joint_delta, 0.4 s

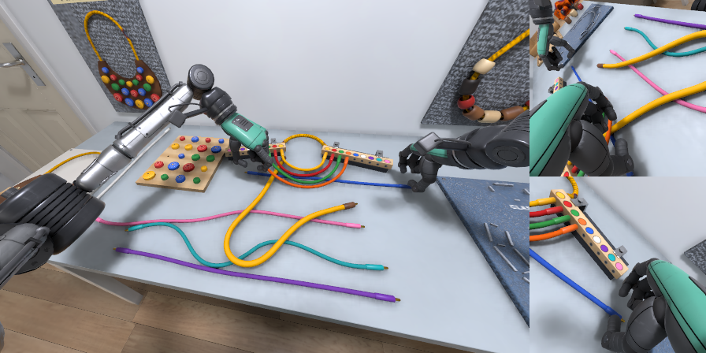R joints 86 67 -70 111 59 -63 43, 597 -250 36, 4 3 -100, 99 9 4, 16, tips 17 25 106, 17 68 107, 6 43 74, -10 40 66, -21 39 59. L joints 82 36 -50 80 102 -94 -66, 565 122 61, 0 -4 -100, 27 96 -4, 15, tips 17 -25 106, 17 -68 108, 7 -43 74, -10 -40 66, -21 -39 59. Torso joints 125. Base. Head 10 27. Camera 217 16 379, 70 16 -69, 17 -98 -5

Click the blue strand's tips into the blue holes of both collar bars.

R492493492496472465544501t500500500i500500500m500500499r500500500l500500500 L501496488506490486489499t500500500i500500500r500500499l500500500 B500500500 E500500
